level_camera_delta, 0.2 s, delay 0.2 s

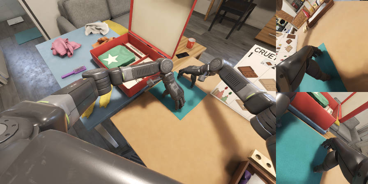R 289 594 470, -3 100 -1, -64 -1 77, 85, tips 15 -3 125, 21 97 125, 4 96 125, -13 97 122, -28 98 106. L 174 595 324, 3 100 1, -64 1 77, 85, tips 15 4 124, 21 -97 126, 4 -96 125, -13 -97 122, -28 -95 107. Base. Head 20 54. Camera 609, -1 83 55, 100 1 0

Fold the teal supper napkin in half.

R501504497499500500488t501512501i500493501m500496500r501494500l500495502 L498503500500500501484t500484501i500507501m500504500r500504500l500501500 B500500500 E499500
